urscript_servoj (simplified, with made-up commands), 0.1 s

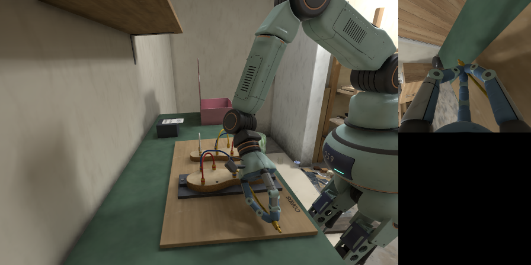R joints -9 45 107 72 52 28, 424 266 48, -11 75 -65, 10 -64 -76, 0, tips 0 -9 145, 8 1 148, -6 1 148. Torso joints 289. Base. Camera 593 605 393, -4 -93 -36, -100 6 -5
servoj([-0.1568, 0.7824, 1.8641, 1.2642, 0.9064, 0.4839])
rq_move(255)
set_thumb([0.000, -0.009, 0.145])
set_index([0.008, 0.001, 0.148])
set_middle([-0.006, 0.001, 0.148])
set_torso([0.289])
set_base([0.000, 0.000, 0.0000])

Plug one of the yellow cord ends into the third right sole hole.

rq_move(233)
set_thumb([0.000, 0.003, 0.138])
set_index([-0.015, -0.009, 0.133])
set_middle([0.017, -0.010, 0.132])
set_base([0.000, 0.000, -0.0002])
